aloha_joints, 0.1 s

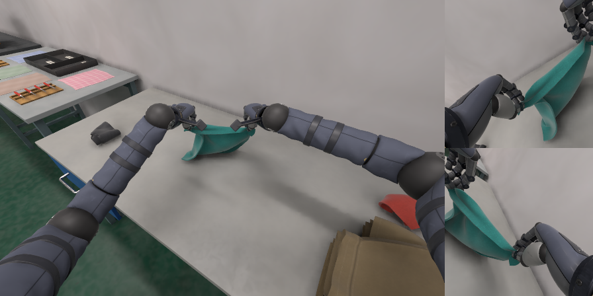R joints 79 31 -83 87 32 -53 55, 716 -98 972, 37 1 -93, 90 24 37, 0, tips 16 39 125, 20 54 126, 4 53 126, -12 47 122, -28 49 110. L joints 51 19 -36 87 19 -65 21, 717 117 972, 37 0 -93, -90 24 -36, 1, tips 14 -41 123, 21 -57 125, 4 -56 126, -12 -50 122, -27 -52 109. Torso joints 670. Base. Head 0 42. Camera 134 -1 1388, 74 0 -67, 0 -100 0
[0.886, 0.329, -0.636, 1.522, 0.329, -1.140, 0.372, 0.01, 0.014, -0.041, 0.123, 0.021, -0.057, 0.125, 0.004, -0.056, 0.126, -0.012, -0.050, 0.122, -0.027, -0.052, 0.109, 1.373, 0.548, -1.444, 1.511, 0.557, -0.920, 0.967, 0.00, 0.016, 0.039, 0.125, 0.020, 0.054, 0.126, 0.004, 0.053, 0.126, -0.012, 0.047, 0.122, -0.028, 0.049, 0.110, 0.670, 0.000, 0.000, 0.000, -0.001, 0.731]

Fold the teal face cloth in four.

[0.882, 0.329, -0.636, 1.525, 0.329, -1.145, 0.374, 0.00, 0.017, -0.053, 0.118, 0.020, -0.048, 0.123, 0.004, -0.051, 0.123, -0.012, -0.050, 0.122, -0.027, -0.052, 0.109, 1.371, 0.557, -1.444, 1.514, 0.563, -0.918, 0.961, 0.00, 0.017, 0.056, 0.118, 0.020, 0.041, 0.122, 0.004, 0.048, 0.123, -0.012, 0.048, 0.122, -0.028, 0.049, 0.110, 0.670, 0.000, 0.000, 0.000, -0.001, 0.732]
